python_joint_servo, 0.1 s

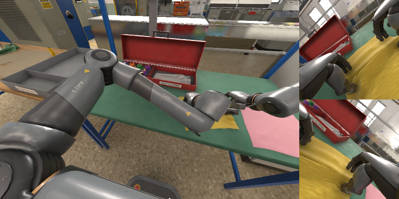R joints 53 101 -56 115 -103 39 -146, 545 -274 22, 14 3 -99, 98 14 14, 45, tips 17 13 124, 26 75 125, 6 75 125, -13 40 67. L joints 95 29 -89 117 51 -95 122, 491 -104 21, 14 1 -99, -97 -19 -14, 43, tips 16 -15 124, 26 -75 124, 6 -75 124, -13 -41 67. Torso joints 460. Base. Head 14 46. Camera 127 20 417, 68 17 -72, 25 -97 0
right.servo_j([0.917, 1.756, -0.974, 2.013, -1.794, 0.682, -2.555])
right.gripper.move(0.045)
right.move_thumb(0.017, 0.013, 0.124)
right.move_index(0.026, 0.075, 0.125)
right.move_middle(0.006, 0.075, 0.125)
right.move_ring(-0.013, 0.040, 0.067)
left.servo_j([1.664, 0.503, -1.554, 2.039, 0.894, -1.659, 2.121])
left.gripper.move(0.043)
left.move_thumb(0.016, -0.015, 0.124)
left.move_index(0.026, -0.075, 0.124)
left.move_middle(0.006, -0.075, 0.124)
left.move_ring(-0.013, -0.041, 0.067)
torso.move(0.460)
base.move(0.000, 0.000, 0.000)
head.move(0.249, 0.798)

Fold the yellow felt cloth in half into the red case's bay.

right.servo_j([0.920, 1.732, -0.974, 1.992, -1.807, 0.686, -2.554])
right.gripper.move(0.037)
right.move_thumb(0.018, 0.021, 0.123)
left.servo_j([1.661, 0.507, -1.562, 2.023, 0.883, -1.646, 2.110])
left.gripper.move(0.027)
left.move_thumb(0.017, -0.021, 0.124)
